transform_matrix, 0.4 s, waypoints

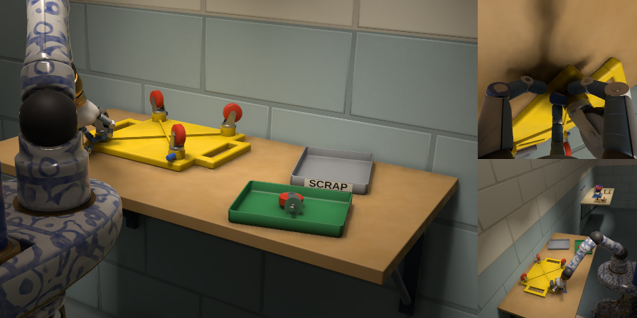R 554 274 26, 45 -5 -89, 89 11 44, 36, tips 0 -26 132, 22 13 132, -22 13 132. Base. Camera -862 -819 595, 86 39 -33, 42 -91 3
matrix: -0.080 0.888 0.452 0.554 0.992 0.114 -0.049 0.274 -0.095 0.445 -0.891 0.026; gripper: 0.036; thumb: 0.000 -0.026 0.132; index: 0.022 0.013 0.132; middle: -0.022 0.013 0.132
base: 0.000 0.000 0.000

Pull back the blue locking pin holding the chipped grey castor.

matrix: -0.079 0.889 0.452 0.558 0.992 0.113 -0.049 0.273 -0.095 0.444 -0.891 0.024; gripper: 0.031; thumb: 0.000 -0.025 0.133; middle: -0.022 0.013 0.133
